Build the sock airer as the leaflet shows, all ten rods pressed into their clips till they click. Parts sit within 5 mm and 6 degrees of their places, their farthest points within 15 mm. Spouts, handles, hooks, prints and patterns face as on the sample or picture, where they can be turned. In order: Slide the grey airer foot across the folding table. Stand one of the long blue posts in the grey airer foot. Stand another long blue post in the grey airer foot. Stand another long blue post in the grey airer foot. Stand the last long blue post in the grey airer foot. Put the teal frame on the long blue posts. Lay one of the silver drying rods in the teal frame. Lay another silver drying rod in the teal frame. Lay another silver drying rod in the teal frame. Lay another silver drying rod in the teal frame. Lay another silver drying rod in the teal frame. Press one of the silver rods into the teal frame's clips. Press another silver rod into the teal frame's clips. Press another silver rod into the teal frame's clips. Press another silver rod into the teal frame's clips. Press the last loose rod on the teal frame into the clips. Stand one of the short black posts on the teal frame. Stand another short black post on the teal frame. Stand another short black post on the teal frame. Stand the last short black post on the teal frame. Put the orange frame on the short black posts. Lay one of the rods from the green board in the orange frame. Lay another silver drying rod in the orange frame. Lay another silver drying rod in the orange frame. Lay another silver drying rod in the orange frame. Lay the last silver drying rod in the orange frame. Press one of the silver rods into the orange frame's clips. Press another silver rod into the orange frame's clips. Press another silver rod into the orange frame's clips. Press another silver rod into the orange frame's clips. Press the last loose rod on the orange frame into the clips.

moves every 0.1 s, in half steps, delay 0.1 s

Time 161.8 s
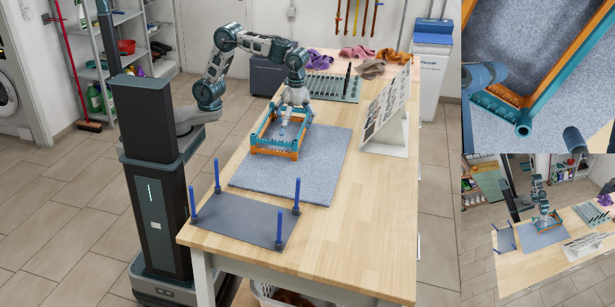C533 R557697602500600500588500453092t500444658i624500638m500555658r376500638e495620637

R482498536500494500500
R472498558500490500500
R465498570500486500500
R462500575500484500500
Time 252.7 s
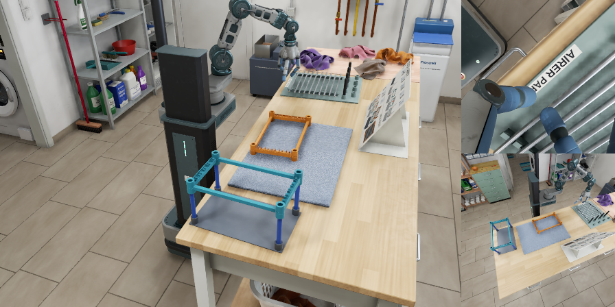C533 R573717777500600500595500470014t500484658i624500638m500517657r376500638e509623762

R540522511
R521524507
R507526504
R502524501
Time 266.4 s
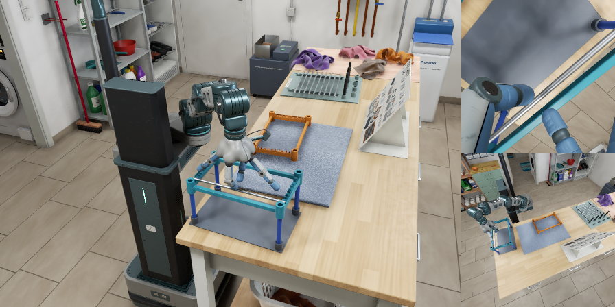C533 R501683491500600500460500408017t500482657i624500639m500518657r376500638e479642557

R502468586500484500500t500506497i497500503m500490495r502500502
R501464599499480502500t500497502i502500499m500505503r499500499
R501462607499480502500t500502499i499500501m500497499r501500500
R499462610502480501500t500507496i495500504m500489494r503500503
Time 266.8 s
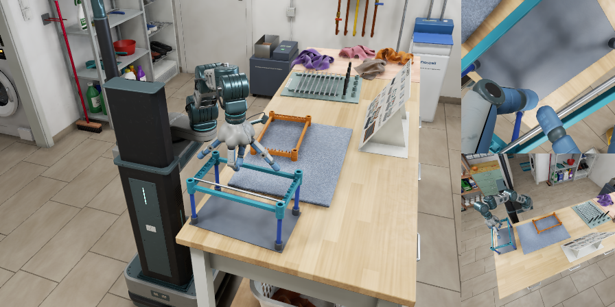C533 R502677509500600499472500404008t500485656i623500639m500513655r377500639e480630578

R499460610502478501500t500501500i501500499m500499500r499500499
R502462609502478501500t500502499i497500502m500497498r503500503
R504466610502478501500t500494504i504500497m500510505r498500498
R505474613502478501500r498500498
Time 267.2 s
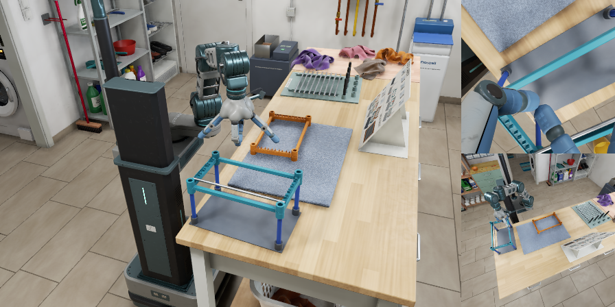C533 R503669532501600499488500401000t500489654i620500641m500508653r379500641e479622601

R506480614502478501500
R511488614502480501500
R515496615502480501500
R518504614502478501500
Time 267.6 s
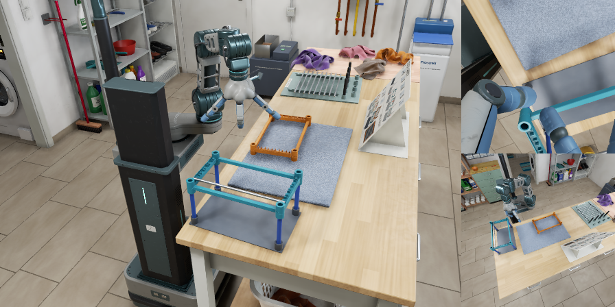C533 R506666556501600500503500400014t500484657i624500638m500516657r376500638e476618622

R519510612502478501500
R521518609502480501500
R524524608502480501500
R525528609500478500500
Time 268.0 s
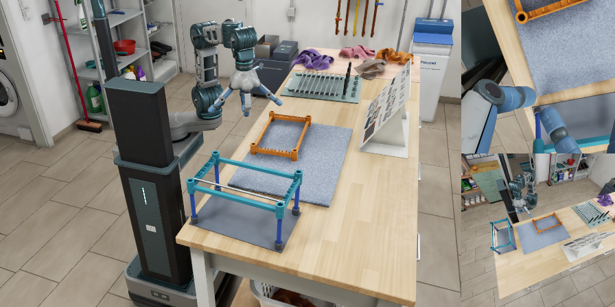C533 R511669579501600500518500402014t500484658i624500638m500516657r376500638e470617640

R526528607499478502500
R525528606500478500500
R525528606502478501500
R526528607502478501500
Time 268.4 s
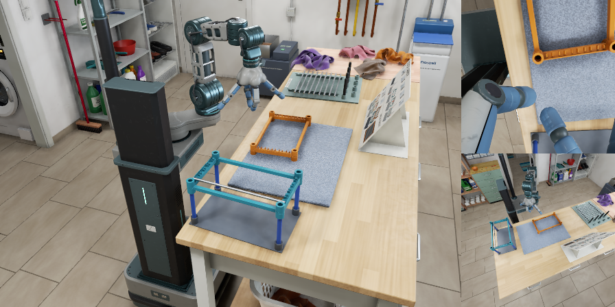C533 R517676601500600499534499406014t500484658i624500638m500517657r376500638e463617652

R526528607501480498500
R526530607501480498500
R526530607501478498500
R526530607500478500500
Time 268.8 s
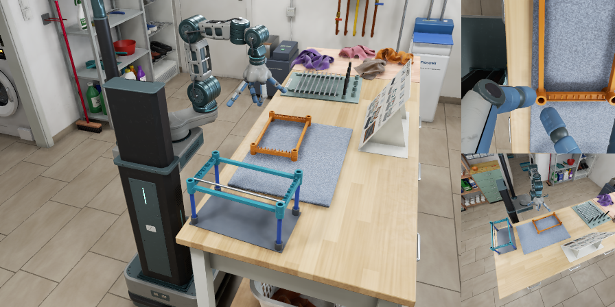C533 R523682624500600500548500412014t500484658i624500638m500517657r376500638e458617658

R526530604500478500500
R525532606503478499500
R527532605503478499500
R527530605501478498500
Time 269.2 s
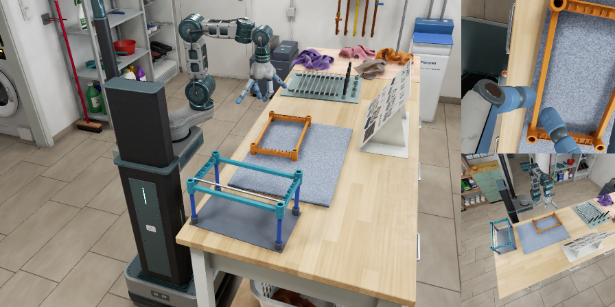C533 R529689646499600500561500421014t500484658i624500638m500517657r376500638e459617660

R526530607501478498500
R525530606501480498500
R527530605503480499500
R527532605503478499500
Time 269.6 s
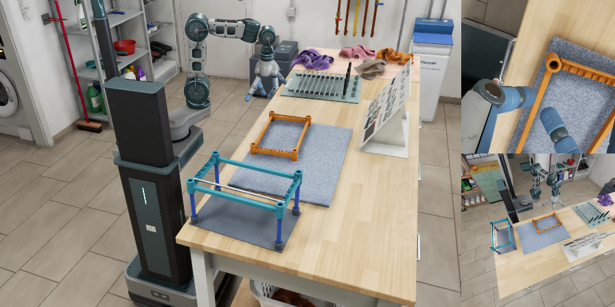C533 R535695669500600499573500431014t500484658i624500638m500517657r376500638e465618665

R527532605501478498500
R526530607501478498500
R528530608501478498500
R529530606503478499500
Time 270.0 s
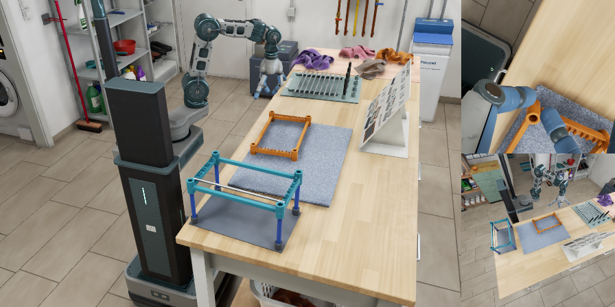C533 R541702691500600499583500444014t500484658i624500638m500517657r376500638e475621673

R527532605503478499500
R527532605501478498500
R527530605501480498500
R527530605503480499500
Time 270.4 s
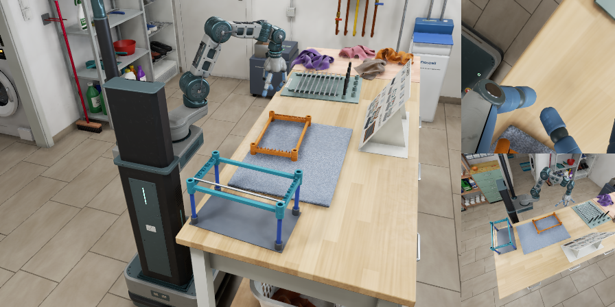C533 R547708714500600499591500458014t500484658i624500638m500517657r376500638e486629684

R528530601503480499500
R526526588501482498500
R520520569501486498500
R515514543503490499500
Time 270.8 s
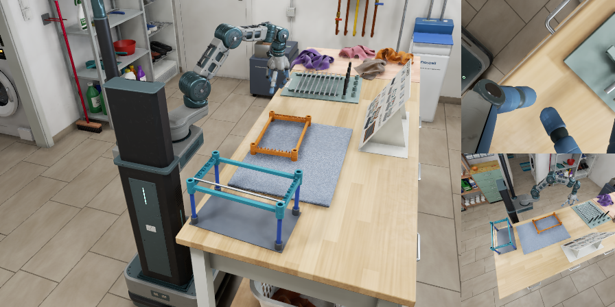C533 R553714734500600499595500470014t500484658i624500638m500517657r376500638e495640694

R509506517
hold
R501498498
hold
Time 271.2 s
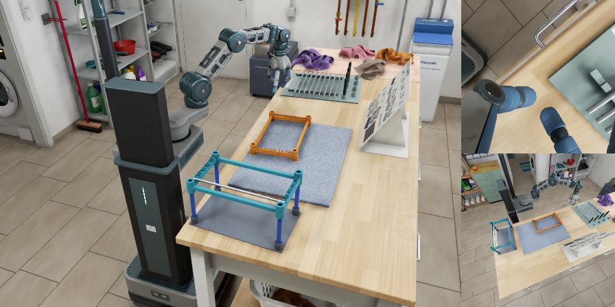C533 R554715738500600500596500473014t500484658i624500638m500517657r376500638e496642695

B501500500
B508500499
B521500498
B536500495
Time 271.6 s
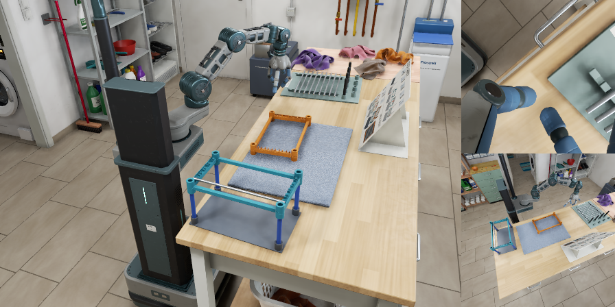C533 R555715739500600501596500473014t500484658i624500638m500517657r376500638e498642698

B548500493
B555500492
B557499492
B554499492
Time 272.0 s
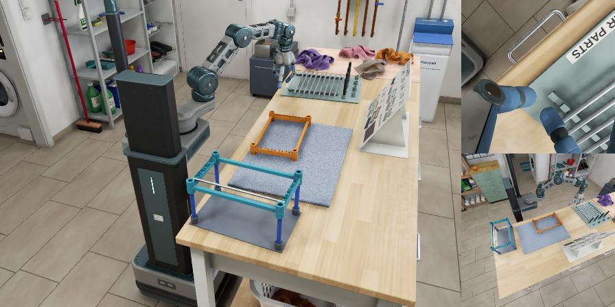C533 R565715757500600501596500471014t500484658i624500638m500517657r376500638e507642718

B547500494
B535500498
B521500498
hold
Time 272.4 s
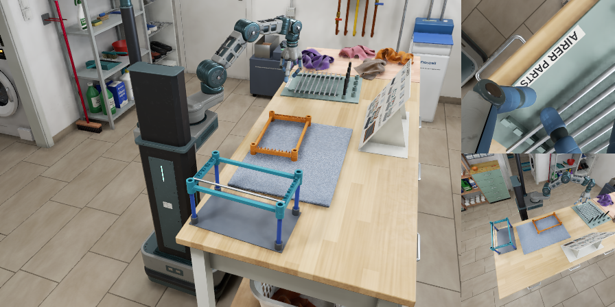C533 R573716773500600500595500470014t500484658i624500638m500517657r376500638e514642732

hold
hold
hold
hold
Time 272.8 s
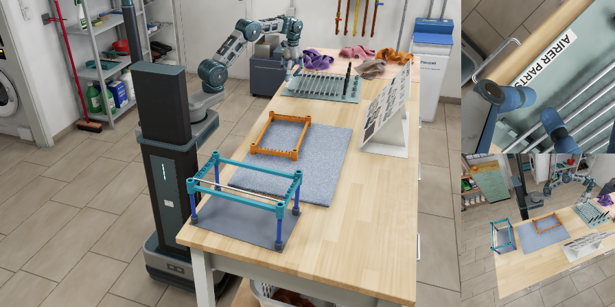C533 R574715772500600501595500470014t500484658i624500638m500517657r376500638e515642732

hold
R522506506
R543514513
R551520515
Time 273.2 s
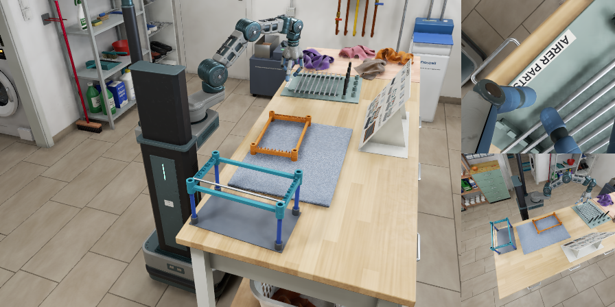C533 R577716773500600500595500470014t500484658i624500638m500517657r376500638e519647733

R543522513
R527522509
R514526503
R504524500
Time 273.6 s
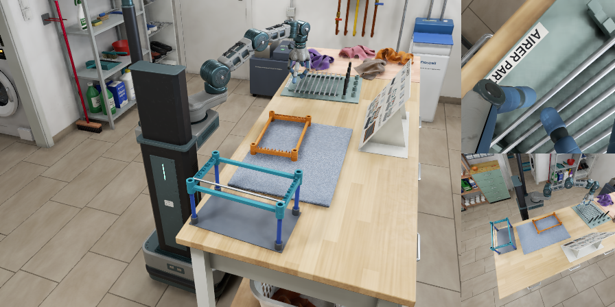C533 R585721775500600500595500470014t500484658i624500638m500517657r376500638e525657734

R500524500
R499522502
R498518503
R497510501
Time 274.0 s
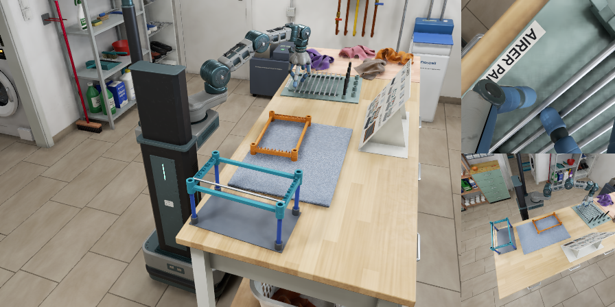C533 R585726776500600500595500470014t500484658i624500638m500516657r376500638e525657735

Rm500501501
hold
hold
Rt500505500m500502501
hold
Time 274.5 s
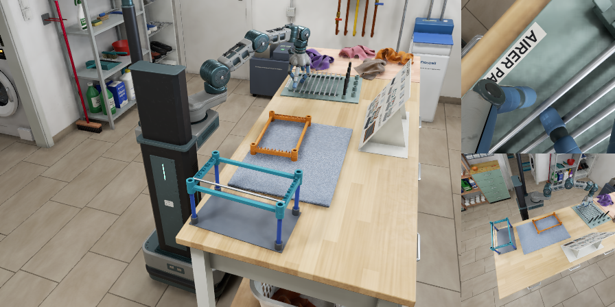C533 R584726776500600501595500470013t500484658i624500638m500516657r376500638e525657735

Rt500505500
Rt500505500m500501500
Rt500505500
Rt500502499m500497499
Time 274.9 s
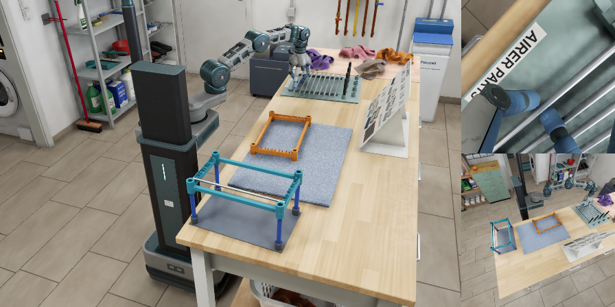C533 R584726776500600501595500470007t500491658i624500638m500516657r376500638e525657735

Rt500506495i498500502m500488494r502500502
Rt500511492i494500505m500480489r505500505
Rt500513491i493500506m500478487r507500506
Ri493500506r507500506
